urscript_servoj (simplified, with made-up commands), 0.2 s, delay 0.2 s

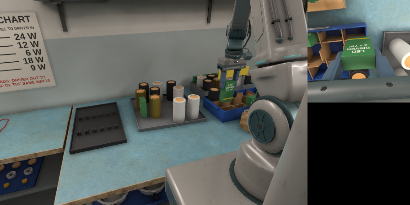R joints 4 25 -25 110 14 48 -38, 480 -192 179, -1 1 -100, -2 100 1, 51. Torso joints 509. Base. Camera -161 332 486, 86 -24 -45, -28 -96 -3
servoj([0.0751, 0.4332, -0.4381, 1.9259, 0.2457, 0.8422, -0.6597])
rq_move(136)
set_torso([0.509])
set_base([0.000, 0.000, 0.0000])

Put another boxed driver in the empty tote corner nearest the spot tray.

servoj([0.1093, 0.4515, -0.4335, 1.9546, 0.2513, 0.7968, -0.7092])
rq_move(160)
set_base([0.000, 0.000, 0.0004])
